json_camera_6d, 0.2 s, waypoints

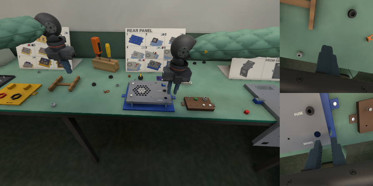R 154 -8 564, -1 75 67, 100 4 -3, 19. L -368 -116 611, 0 75 66, 100 3 -4, 0. Base. Head 3 41. Camera 468, 0 -75 -66
{"right": {"position": [0.154, -0.008, 0.564], "rotation": [0.050, -0.665, 0.745, 0.999, 0.039, -0.032], "gripper": 0.019}, "left": {"position": [-0.368, -0.116, 0.611], "rotation": [0.048, -0.662, 0.748, 0.999, 0.031, -0.037], "gripper": 0.000}, "base": [0.000, 0.000, 0.000], "head": [0.052, 0.716]}

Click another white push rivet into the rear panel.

{"right": {"position": [0.208, -0.004, 0.559], "rotation": [0.051, -0.663, 0.746, 0.999, 0.037, -0.036], "gripper": 0.019}, "left": {"position": [-0.368, -0.116, 0.611], "rotation": [0.048, -0.662, 0.748, 0.999, 0.031, -0.037], "gripper": 0.000}, "base": [0.000, 0.000, 0.000], "head": [0.054, 0.716]}
